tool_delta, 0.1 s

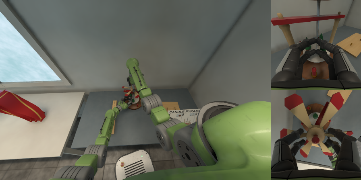R -17 624 535, 0 100 0, 39 0 -92, 66, tips 19 -41 146, 18 41 146, -18 40 146, -18 -41 146. L -48 753 502, 59 20 78, 80 0 -60, 0, tips 18 6 146, 18 -7 146, -18 -6 146, -18 7 146. Base. Camera 860, 0 78 63, 100 0 0

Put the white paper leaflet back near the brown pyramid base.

R500500475500500500501t500500500i500501500m500500500r500499500 L495498470t500498499i500504498m500504499r500497499 B500500500
